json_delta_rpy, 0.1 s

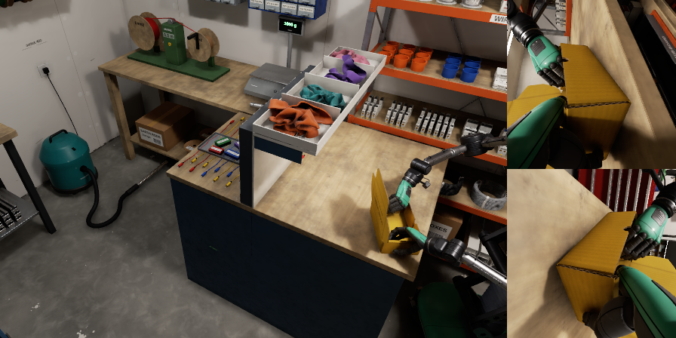R 549 -149 898, 73 -7 -68, -4 99 -14, 3, tips 12 37 123, 17 55 124, 5 54 122, -13 53 121, -27 57 108. L 545 50 889, 72 -6 -69, 1 100 -8, 29, tips 14 -27 123, 21 -71 125, 4 -71 124, -13 -70 122, -28 -72 109. Base. Camera 1021 976 1982, 5 -77 -63, -100 -7 1

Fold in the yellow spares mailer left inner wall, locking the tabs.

{"right": {"grip": 0.00}, "left": {"position": {"x": 0.0, "y": 1.9, "z": -1.6}, "rotation": {"roll": 0.3, "pitch": 0.4, "yaw": 0.2}, "grip": 0.13, "thumb": {"thumb_x": 0.1, "thumb_y": -2.1, "thumb_z": -0.4}, "index": {"index_x": -0.1, "index_y": 1.7, "index_z": -0.3}, "middle": {"middle_x": 0.0, "middle_y": 1.7, "middle_z": 0.1}, "ring": {"ring_x": 0.0, "ring_y": 1.3, "ring_z": 0.0}, "little": {"little_x": 0.0, "little_y": 1.3, "little_z": 0.0}}}
